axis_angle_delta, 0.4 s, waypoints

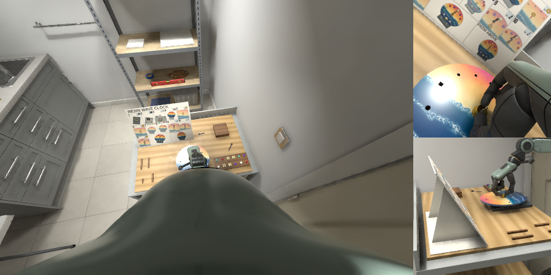R 493 76 62, 0 0 -100, 98 21 0, 6, tips 23 37 129, 24 72 131, 8 54 76, -14 51 67. Base. Camera 99 -2 968, 53 -2 -85, -4 -100 0

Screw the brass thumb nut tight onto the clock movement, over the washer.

position: -0.1 -0.1 -0.1; rotation: 0.01 0.00 -1.00 21.5; gripper: 0.0; thumb: 0.1 0.5 -0.2; index: 0.1 -0.6 -0.3; middle: 0.0 0.0 0.0; ring: 0.0 0.0 0.0
base: 0.0 0.0 0.0
